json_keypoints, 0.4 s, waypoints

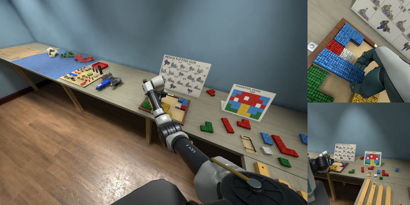R 647 -361 51, -9 11 -99, 62 -77 -14, 34, tips 15 22 124, 24 71 125, 6 71 125, -10 43 56, -22 42 51. Base. Head -26 38. Camera 125 -41 600, 64 -34 -69, -43 -90 5
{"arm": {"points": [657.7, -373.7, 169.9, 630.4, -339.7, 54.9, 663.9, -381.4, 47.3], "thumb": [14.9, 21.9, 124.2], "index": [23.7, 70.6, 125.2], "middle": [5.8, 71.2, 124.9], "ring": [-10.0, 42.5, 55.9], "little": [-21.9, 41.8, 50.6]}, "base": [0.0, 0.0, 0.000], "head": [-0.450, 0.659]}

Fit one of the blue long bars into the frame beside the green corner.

{"arm": {"points": [647.4, -362.1, 168.3, 634.0, -345.0, 48.7, 658.7, -375.7, 48.0], "thumb": [16.1, 37.6, 120.3], "index": [22.8, 61.9, 123.4], "middle": [5.6, 64.6, 123.0], "ring": [-9.5, 41.2, 57.3], "little": [-21.5, 41.8, 50.5]}, "head": [-0.446, 0.654]}
